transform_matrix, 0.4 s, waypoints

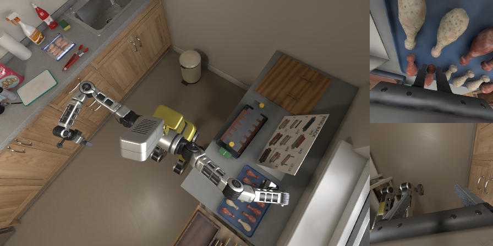R 308 -458 178, 0 0 -100, 0 -100 0, 110. L 23 660 48, -4 -48 -88, 100 -8 -1, 24. Base. Camera 174 359 1281, -24 -23 -94, -48 87 -9
right matrix: 1.000 0.000 0.001 0.308 0.000 -1.000 -0.001 -0.458 0.001 0.001 -1.000 0.178; gripper: 0.110
left matrix: 0.069 0.997 -0.044 0.023 0.876 -0.082 -0.476 0.660 -0.478 -0.006 -0.878 0.048; gripper: 0.024
base: 0.000 0.000 0.000

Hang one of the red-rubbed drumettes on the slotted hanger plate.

left matrix: -0.187 0.942 -0.278 -0.025 0.942 0.092 -0.324 0.627 -0.280 -0.322 -0.904 0.097; gripper: 0.000
